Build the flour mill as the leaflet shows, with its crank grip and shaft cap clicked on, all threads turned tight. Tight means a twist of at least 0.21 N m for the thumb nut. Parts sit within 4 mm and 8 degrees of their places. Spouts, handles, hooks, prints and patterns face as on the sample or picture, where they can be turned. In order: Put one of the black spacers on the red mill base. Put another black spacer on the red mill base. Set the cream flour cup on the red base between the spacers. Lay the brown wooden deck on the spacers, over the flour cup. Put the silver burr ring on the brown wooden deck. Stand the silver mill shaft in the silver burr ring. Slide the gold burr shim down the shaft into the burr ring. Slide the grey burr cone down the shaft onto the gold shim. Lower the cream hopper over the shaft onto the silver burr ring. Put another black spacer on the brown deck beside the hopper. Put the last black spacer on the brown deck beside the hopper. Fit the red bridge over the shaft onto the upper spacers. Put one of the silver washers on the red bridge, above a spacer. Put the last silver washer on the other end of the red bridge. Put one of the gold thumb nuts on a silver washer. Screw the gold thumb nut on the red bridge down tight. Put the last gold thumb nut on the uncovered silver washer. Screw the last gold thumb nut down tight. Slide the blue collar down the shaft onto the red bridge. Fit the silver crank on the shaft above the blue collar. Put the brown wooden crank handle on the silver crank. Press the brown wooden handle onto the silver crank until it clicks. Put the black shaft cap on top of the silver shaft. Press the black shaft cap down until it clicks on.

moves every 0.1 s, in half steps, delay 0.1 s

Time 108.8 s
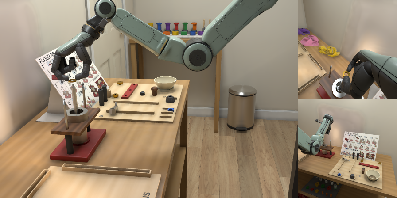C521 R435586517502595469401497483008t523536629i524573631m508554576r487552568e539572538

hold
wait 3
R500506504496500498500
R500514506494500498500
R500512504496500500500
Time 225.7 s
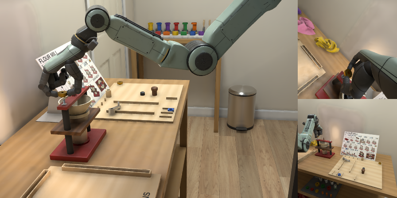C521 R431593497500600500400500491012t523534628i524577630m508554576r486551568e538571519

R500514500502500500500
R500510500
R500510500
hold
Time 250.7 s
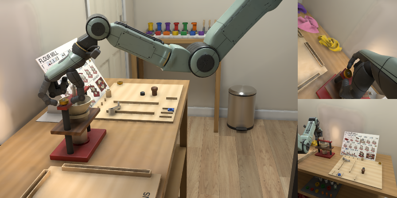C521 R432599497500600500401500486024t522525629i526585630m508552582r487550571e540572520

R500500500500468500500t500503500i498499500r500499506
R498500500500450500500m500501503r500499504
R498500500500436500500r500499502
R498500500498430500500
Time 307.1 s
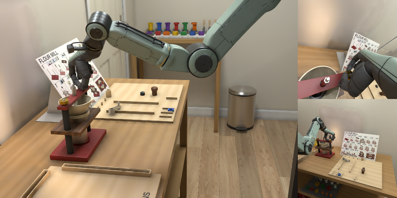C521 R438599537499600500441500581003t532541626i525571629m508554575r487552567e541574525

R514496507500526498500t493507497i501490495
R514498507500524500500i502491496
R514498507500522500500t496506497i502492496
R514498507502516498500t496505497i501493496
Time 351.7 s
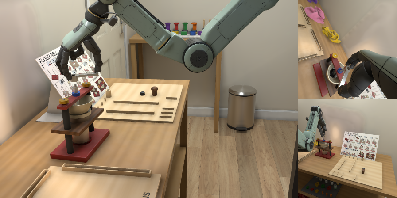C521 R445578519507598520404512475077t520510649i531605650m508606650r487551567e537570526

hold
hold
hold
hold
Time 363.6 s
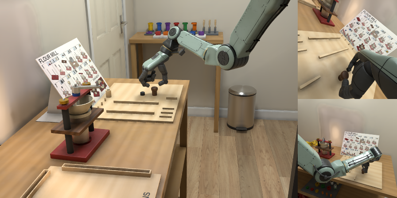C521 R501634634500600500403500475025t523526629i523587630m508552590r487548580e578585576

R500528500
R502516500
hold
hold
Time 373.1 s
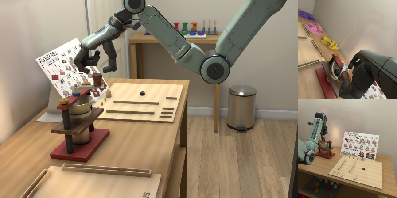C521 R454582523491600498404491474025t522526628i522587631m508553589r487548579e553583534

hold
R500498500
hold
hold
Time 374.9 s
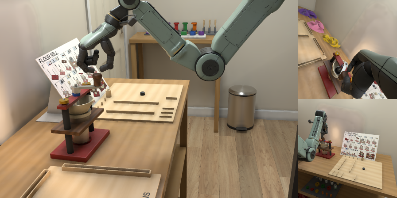C521 R454582524499600500403499474006t522537629i524571630m508553589r486549580e549580534

R500500500t500503500i500495500
Rt500504500i500495500
Rt500505500
Rt500505500i500498500
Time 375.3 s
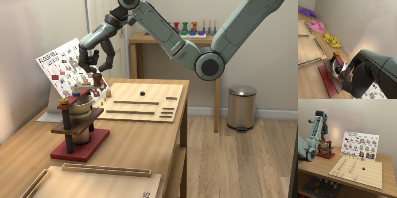C521 R454582524499600500403499474000t522541629i525564631m508553589r486549580e548580534

R500506500t500505500
R500510500t500505500
R502512500t500505500
R500516500t500502499i500498499
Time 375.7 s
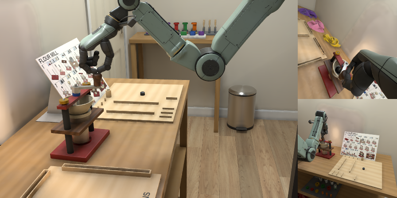C521 R454583524499600500403499474000t522546629i525563631m508553589r486549580e549580534

R500522500m500500497r500500497
R500528500t502509494i502491495m500500496r500500496
R500532500t503518490i503484491m500500496
R498534500t504522487i504481488m500500496r500500497
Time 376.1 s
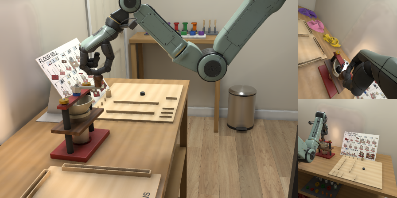C521 R455585524498600499403498474000t522547628i526561628m508553587r486549577e550581534

R498538500502500496500m500500496r500500497
R498542500m500500496r500500497
Rm500500496r500501497
Ri504482489m500500496r500501497
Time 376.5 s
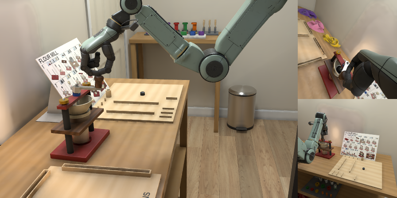C521 R455585524497600499403497474000t522547627i526560628m508553581r487549573e551582534

Rm500500497r500501497
Rm500501497r500501497
Rt504521488i504483489
R496544502t503517491i503486492m500501497r500501497
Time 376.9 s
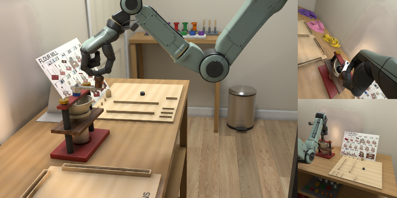C521 R455585524497600499404497474000t522547627i526560628m508553577r486550569e551582534

R496548502t502513494i502490495m500501497r500501497
R496548500t501508497i501495498m500501497r500501497
R496548500t501504499i501499500m500501497r500501497
Rt500499502i500503503m500501498r500501498
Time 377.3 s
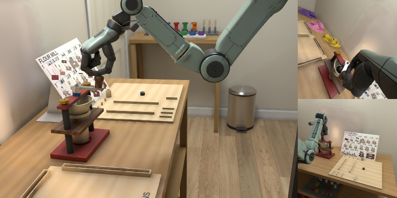C521 R455585524497600499404496474000t522547626i526560627m508555573r486551566e551582534

Rt499494503i499507505m500497515r500497513
R498542500t499493504i498514506m500497514r500497512
R498534500t499491503i497521507
R498522500t499486504i495527508m499501506r500500505
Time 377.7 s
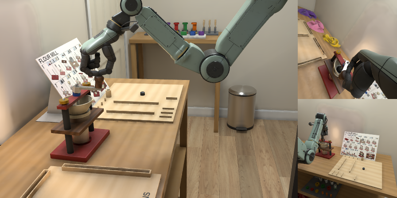C521 R455586524497600499403497474000t522545624i527561624m508552583r487549574e552582534

R496502500t500482505i494531508
R496484500t501481504i493529506m500500503
R498474500t501481504i498509500r500500501
R502474500t500493501i501496499
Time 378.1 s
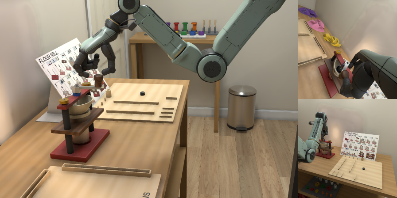C521 R454585524500600500403500474027t522527629i521594632m508553589r487549579e550581534

R504484500t500502499i502492499
Rt500506499i501494499
hold
hold
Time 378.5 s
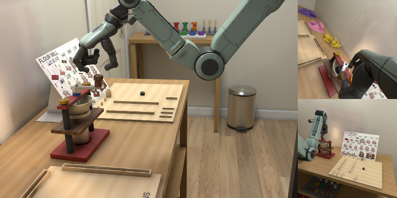C521 R455581524500600500403500474029t522523629i522589631m508552589r487549579e548580534

Rt500502500i500499500
hold
hold
hold
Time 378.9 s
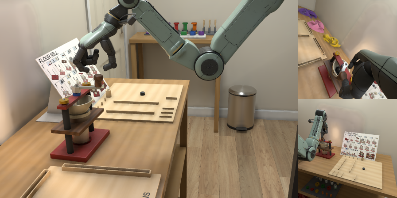C521 R455581524500600500403500474025t522525629i522587630m508552589r487549579e548580534

hold
hold
hold
R502508498
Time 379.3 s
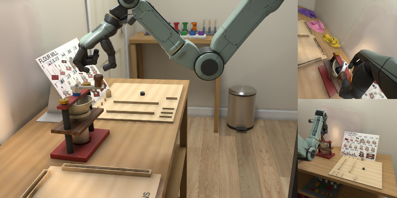C521 R454581524500600500403500474025t522526629i522587630m508552589r487549579e548580534

R504518498
R504524496
R502526496
R502524498
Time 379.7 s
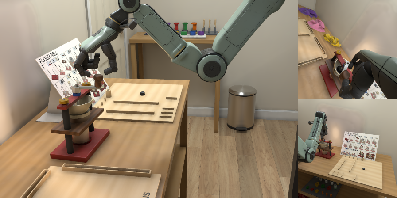C521 R455585523500600500403500474025t522526629i522587630m508552589r487549579e550581534

R502518500
R500510502
hold
R500500500
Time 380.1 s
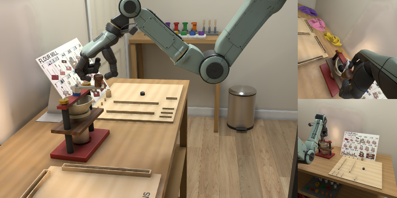C521 R455588523500600500403500474025t522526629i522587630m508552589r487549579e552583534

hold
Rt500501500i500498500
Rt500505500i500495500
hold
Ri501495500
Rt500502500i501495500
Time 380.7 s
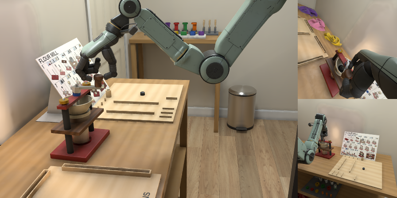C521 R455588523500600500403500474019t522529629i523583630m508552589r487549579e552583534

Ri501495500
Rt500502499i500495500
Ri500497499
Rt501508497i501491496m500500497r500500497
Rt502515494i503486492m500500496
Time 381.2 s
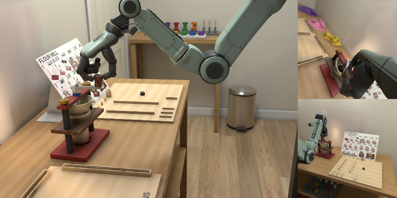C521 R455588523500600500403500474015t522531629i523578631m508552589r487549579e552583534

Rt502516493i503484492m500500496r500500496
Rt501518493i503482492m500500496r500500497
Rm500500496r500500497
Rm500500496r500500497
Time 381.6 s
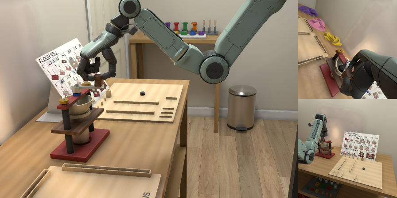C521 R455589523500600500403500474012t523534628i523577630m508552584r487549575e552583534

Rt502517493m500500496r500501497
hold
R500496500m500500497r500501497
R498494500
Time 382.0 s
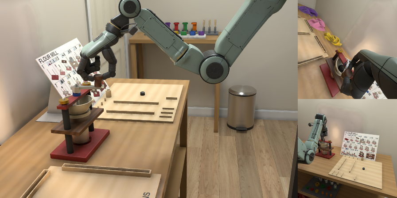C521 R455588523500600500403500474012t522534628i523577630m508552579r487550571e552583534

R498492500m500501497r500501497
R500492500
hold
R500498500
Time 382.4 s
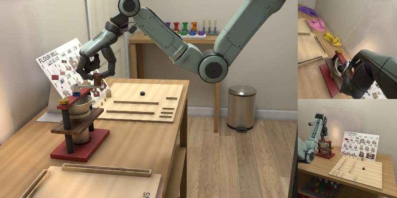C521 R455587523500600500403500474012t522534628i523577631m508553576r487551568e551582534

R500498500
hold
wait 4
R496498498502498494500
R490496499503498488500
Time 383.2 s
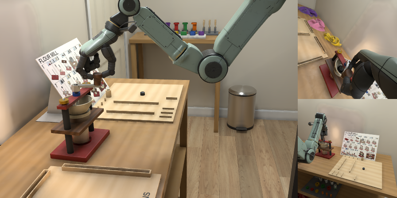C521 R455587523501600500403501474012t522534628i523577631m508553576r487551568e551582534

R486492497505498484500
R484490497505498480500
R486490497505498482500
R488492497503500486500
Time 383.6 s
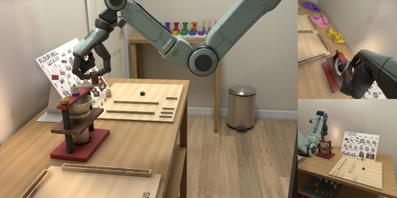C521 R452586522515599504405515473012t522534628i523577631m508553576r487551568e542575533

hold
R494500498500500498500
hold
hold
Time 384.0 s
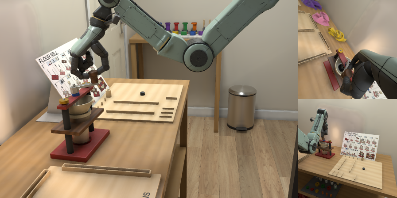C521 R452585522520598505406520473012t523534628i523577631m508553576r487551568e538572532

R500504500498500506500
R504508502499500510500
R506510502499500512500
R508508502497500512500
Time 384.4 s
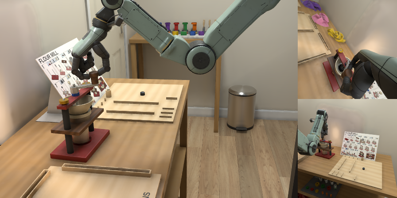C521 R452586522515599504405516472012t523534628i523577631m508553576r487551568e540574533

R506504502t501516494i504482490m500501500r500501499
hold
hold
hold
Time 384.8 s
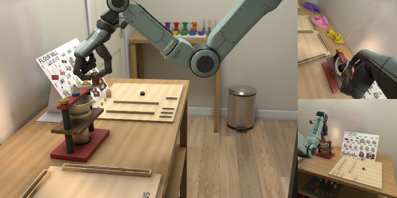C521 R453587523511599503405511472013t523534629i525577631m508554576r486552567e544577533

Rt501512495i501486493
Rt500504499i500495498
R500500500t500499500i501500500
Ri501500500
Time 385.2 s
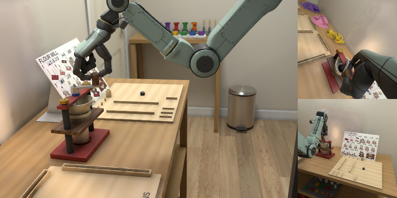C521 R453587523511599503405511472014t523533629i524578631m508554576r486552567e544577533

Rt500499499
Rt500499499i500500499
Rt500497500i500502499
Rt500493500i499508499m500499504r500498504
Rt499491500i497509499m500498508r500497507
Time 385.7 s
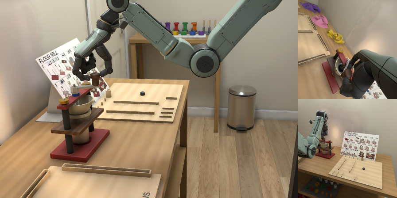C521 R453587523511599503405511472018t523530629i525580630m508554576r486552567e544577533

Rt500496500i498506500m500498509r500498509
Rt500501500i499501500m500499508r500499507
Rt500502500m500500505r500500505
Rm500501503
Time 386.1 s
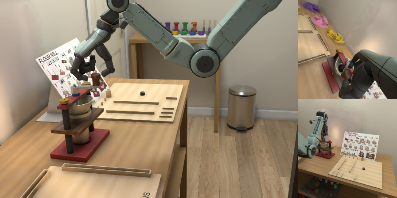C521 R453587523511599503405511472026t522525629i523588630m508552587r487549577e544577533

Rm500501502r500500502
hold
Rm500500501
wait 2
R500484500t500504500i500497500
R502466502t500505500i500496501
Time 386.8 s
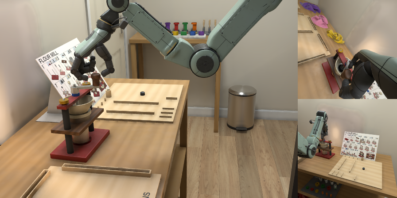C521 R453587523511599503405511472026t522525629i523587630m508553590r487549580e544577533

R507450518500502500500t500503500i500499500
R512448539500504500500t500503499i500496499m500500499r500500499
R518482565500506502500t500498500i500498500m499500500r500499500
R525526583500508502500t500499500i500500501m500499500r500500501
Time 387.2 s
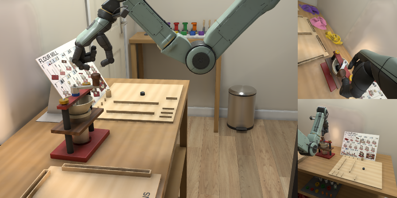C521 R454577527511599503404511474019t522530629i523584630m508553589r487549579e540574535

R530548590500508502500t501505499i501495499m500500498r500500499
R528550590500508502500t500501500i500499500m501500500r500501500
R528548590500510502500t500501500i500498500
R528548590500510502500i499502501m500500501r500500501
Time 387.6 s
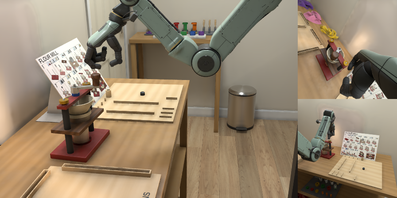C521 R460585546509600502403509479015t523532628i523580630m508552588r487549579e549580543

R527548588500508502500i500502500
R527550588500508502500t500499500
R527548588500508502500
R528546590502508502500
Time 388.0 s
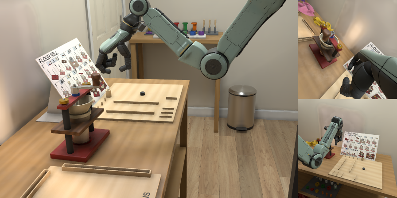C521 R466596566507600501401507486017t523531628i523582630m508552589r487549580e558585550

R528548590502510504500
R527548588500510504500
R527548588500508502500
R528548590502508502500
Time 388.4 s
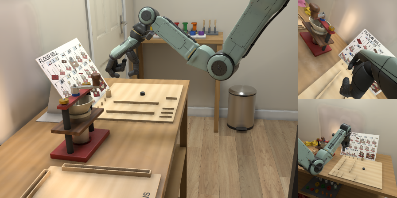C521 R472607586505600500400505493018t523530628i523582630m508552589r487549580e566587556

R528548590502510502500
R527546588500510504500
R527546588500508504500
R527548588502508502500
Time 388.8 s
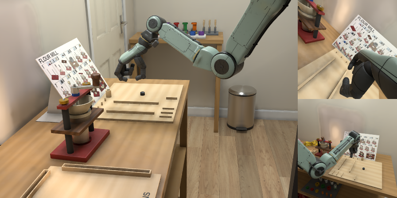C521 R478617606503600500400503500018t522530628i523582630m508552589r487549580e571588561

R527548588502508502500
R527546588502510504500
R525548581502508504500
R520548567502506502500
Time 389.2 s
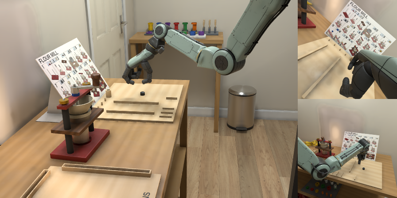C521 R485628626501600500400501506018t522530628i523582630m508552589r487549580e573586568

R510542539
R505534514502502500500
R500518502
hold
